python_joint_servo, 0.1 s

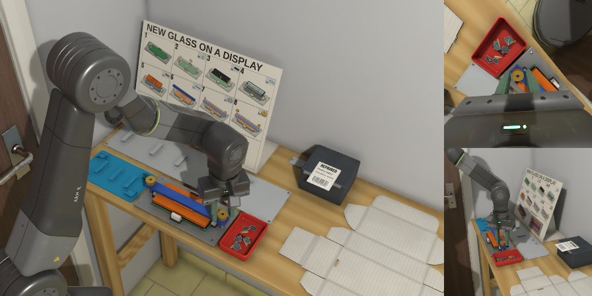R joints 48 35 95 1 50 -66, 315 -378 54, 0 1 -100, -30 95 1, 32. Torso joints 441. Camera -493 -339 1051, 72 -3 -69, -2 -100 2
arm.servo_j([0.837, 0.614, 1.651, 0.009, 0.879, -1.146])
arm.gripper.move(0.032)
torso.move(0.441)

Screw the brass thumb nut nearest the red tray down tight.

arm.servo_j([0.837, 0.615, 1.648, 0.005, 0.885, -1.654])
